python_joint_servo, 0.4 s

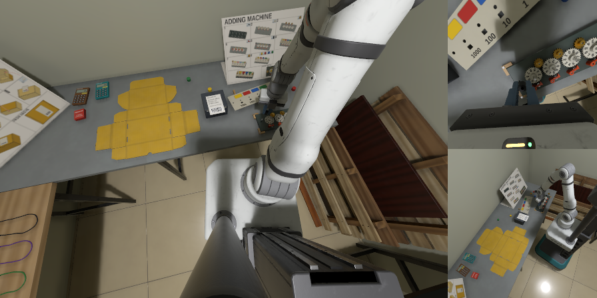R joints 11 19 136 -1 25 0, 411 -66 84, 0 0 -100, -18 -98 0, 15. Torso joints 491. Base. Camera -21 150 695, 36 -1 -93, -1 -100 0
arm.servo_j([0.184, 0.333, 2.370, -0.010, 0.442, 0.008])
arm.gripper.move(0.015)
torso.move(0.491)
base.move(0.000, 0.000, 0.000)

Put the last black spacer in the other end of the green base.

arm.servo_j([0.166, 0.352, 2.398, 0.008, 0.398, -0.004])
arm.gripper.move(0.000)
